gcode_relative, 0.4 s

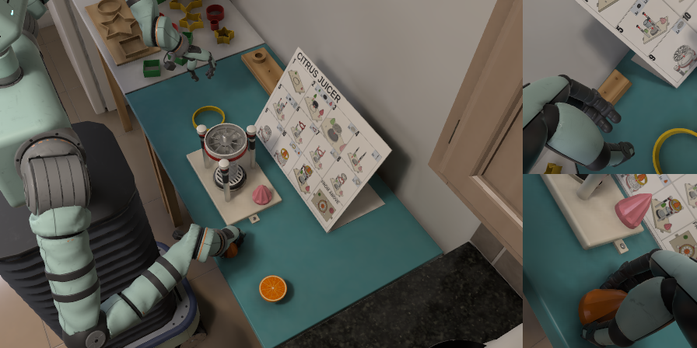R 314 -278 813, 0 0 -100, 94 34 0, 35, tips 13 14 105, 18 62 106, 3 63 106. L 459 159 990, 0 0 -100, -99 10 0, 23, tips 13 -22 104, 18 -57 105, 3 -56 105. Base. Camera 93 -875 1999, 28 52 -81, 88 -48 -1

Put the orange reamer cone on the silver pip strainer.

T1 G91 G1 X-0.1 Y0.1 Z10.4 A0.0 B0.0 C0.0 S18.2
T1 M100 (thumb) 1.4 20.7 -6.7
T1 M100 (index) -0.4 -14.5 -4.4
T1 M100 (middle) 0.5 -8.6 -2.1
T2 G91 G1 X0.0 Y0.0 Z0.0 A0.0 B0.0 C0.0 S22.8
